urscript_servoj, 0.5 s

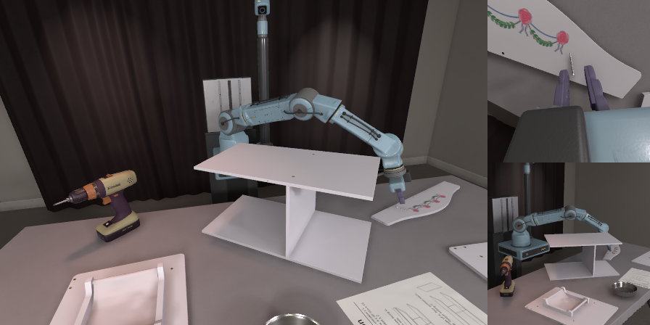R joints -38 70 22 56 -40 44 -3, 566 549 54, 21 27 -94, 81 -59 1, 22. Torso joints 505. Base. Camera 1314 -108 519, -93 11 -34, 14 99 -5
servoj([-0.6629, 1.2295, 0.3792, 0.9727, -0.6935, 0.7693, -0.0604])
rq_move(177)
set_torso([0.505])
set_base([0.000, 0.000, 0.0000])

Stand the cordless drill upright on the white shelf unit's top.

servoj([-0.6294, 0.9744, 0.4182, 1.1009, -0.7148, 1.1182, -0.1867])
set_torso([0.504])
set_base([0.000, 0.000, 0.0002])
